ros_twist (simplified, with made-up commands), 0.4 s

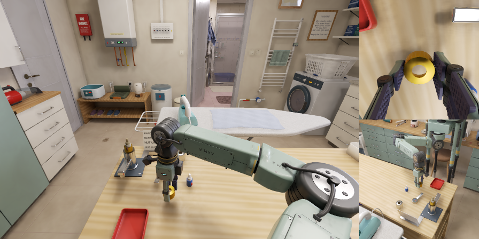R 657 46 52, 0 0 -100, 97 -23 0, 42. Camera 247 1 546, 89 2 -45, 2 -100 0

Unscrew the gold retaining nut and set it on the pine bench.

twist: {linear: {x: -0.013, y: -0.012, z: -0.068}, angular: {x: 0.00, y: -0.01, z: -0.03}}
gripper: {position: 0.032}
